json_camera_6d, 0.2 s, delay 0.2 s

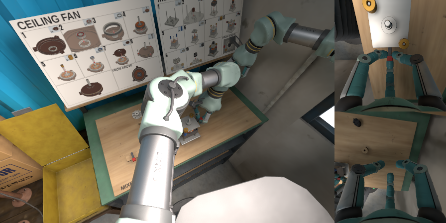R 302 -185 723, -16 40 90, 99 3 16, 30, tips 0 -23 146, 20 11 147, -19 11 147. L 151 30 683, -17 65 74, -80 -52 28, 11, tips 0 13 146, 13 -7 146, -11 -7 146. Base. Camera 683, -1 -58 -82
{"right": {"position": [0.302, -0.185, 0.723], "rotation": [-0.038, -0.916, 0.400, 0.987, 0.029, 0.160], "gripper": 0.030, "thumb": [0.000, -0.023, 0.146], "index": [0.020, 0.011, 0.147], "middle": [-0.019, 0.011, 0.147]}, "left": {"position": [0.151, 0.030, 0.683], "rotation": [-0.569, 0.545, -0.616, -0.804, -0.525, 0.279], "gripper": 0.011, "thumb": [0.000, 0.013, 0.146], "index": [0.013, -0.007, 0.146], "middle": [-0.011, -0.007, 0.146]}, "base": [0.000, 0.000, 0.000]}

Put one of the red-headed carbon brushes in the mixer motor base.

{"right": {"position": [0.302, -0.185, 0.723], "rotation": [-0.038, -0.916, 0.399, 0.987, 0.029, 0.159], "gripper": 0.030, "thumb": [0.000, -0.023, 0.146], "index": [0.019, 0.011, 0.147], "middle": [-0.020, 0.011, 0.147]}, "left": {"position": [0.148, 0.031, 0.682], "rotation": [-0.567, 0.543, -0.620, -0.805, -0.525, 0.276], "gripper": 0.017, "thumb": [0.000, 0.016, 0.146], "index": [0.015, -0.009, 0.146], "middle": [-0.014, -0.009, 0.146]}, "base": [0.000, 0.000, 0.000]}
